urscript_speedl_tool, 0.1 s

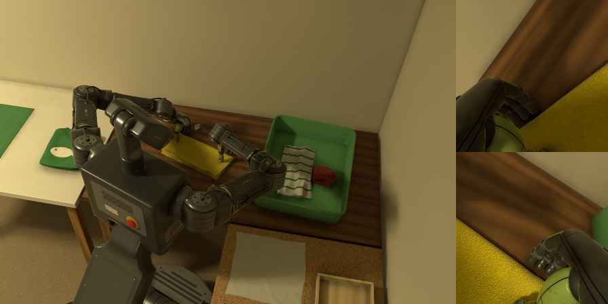R 22 1451 1361, -5 100 -7, 48 9 88, 48, tips 15 15 125, 21 78 125, 4 78 125, -12 78 122, -28 81 109. L -166 1450 1474, -5 100 -8, -56 -10 -82, 48, tips 15 -15 124, 21 -77 125, 4 -78 125, -13 -79 122, -27 -81 109. Base. Camera 2248, 2 72 69, 100 -2 0

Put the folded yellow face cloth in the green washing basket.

speedl(in_tool([0.000, 0.004, 0.002, 0.00, 0.00, 0.00]), a=5) # right
rq_move(128) # right
set_thumb([0.000, 0.000, 0.000]) # right
set_index([0.000, 0.000, 0.000]) # right
set_middle([0.000, 0.000, 0.000]) # right
set_ring([0.000, 0.000, 0.000]) # right
set_little([0.000, 0.000, 0.000]) # right
speedl(in_tool([0.000, -0.004, 0.002, 0.00, 0.00, 0.00]), a=5) # left
rq_move(128) # left
set_thumb([0.000, 0.000, 0.000]) # left
set_index([0.000, 0.000, 0.000]) # left
set_middle([0.000, 0.000, 0.000]) # left
set_ring([0.000, 0.000, 0.000]) # left
set_little([0.000, 0.000, 0.000]) # left
set_base([0.000, 0.000, 0.00])
